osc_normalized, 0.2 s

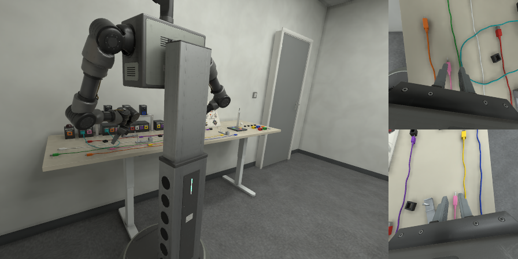R 290 -538 56, 2 -63 -78, -100 -3 0, 25. L 411 114 56, 35 41 -84, 86 -50 11, 27. Base. Camera -709 565 429, 67 -70 -23, -71 -70 6

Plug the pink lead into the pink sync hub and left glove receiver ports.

[0.000, 0.000, 0.000, 0.000, 0.000, 0.000, 0.55, 0.000, 0.000, 0.000, 0.000, 0.000, 0.000, 0.51, 0.000, 0.000, 0.000]
